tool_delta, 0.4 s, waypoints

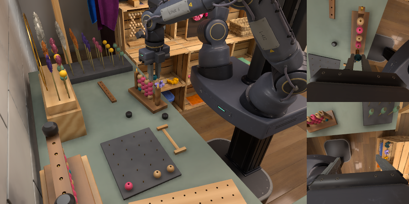R 20 361 1106, 0 100 0, -44 0 90, 110. L 7 466 792, 0 100 0, 81 0 58, 21. Base. Camera 612, 0 60 80, 100 -1 0

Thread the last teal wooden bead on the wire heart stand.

R500500500 L500499510500500500493 B500500500
